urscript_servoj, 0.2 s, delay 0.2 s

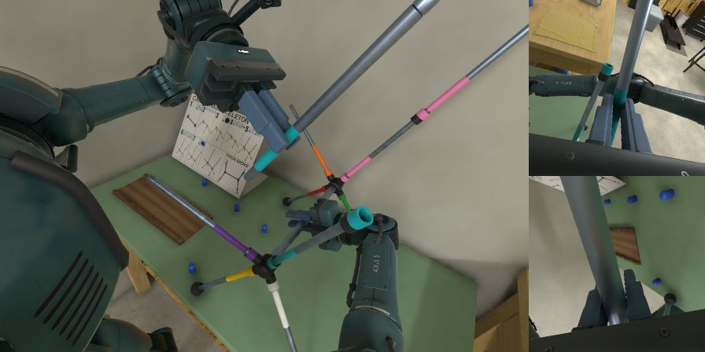R joints 65 4 -71 42 -54 77 -2, 506 94 214, -38 81 -44, 18 -40 -90, 18. L joints 84 35 -47 125 -86 66 27, 354 -24 538, 21 -84 -50, -93 -33 17, 11. Torso joints 444. Base. Camera 206 -227 677, 42 67 -61, 87 -48 8
servoj([1.1380, 0.0723, -1.2389, 0.7278, -0.9389, 1.3507, -0.0429]) # right
rq_move(213) # right
servoj([1.4644, 0.6147, -0.8235, 2.1795, -1.5081, 1.1596, 0.4736]) # left
rq_move(229) # left
set_torso([0.444])
set_base([0.000, 0.000, 0.0000])

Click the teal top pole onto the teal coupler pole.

servoj([1.1302, 0.0645, -1.2396, 0.7076, -0.9410, 1.3534, -0.0584]) # right
rq_move(255) # right
servoj([1.5891, 0.4059, -0.8252, 2.0654, -1.4957, 1.1465, 0.3742]) # left
rq_move(255) # left
set_base([0.000, 0.000, 0.0002])
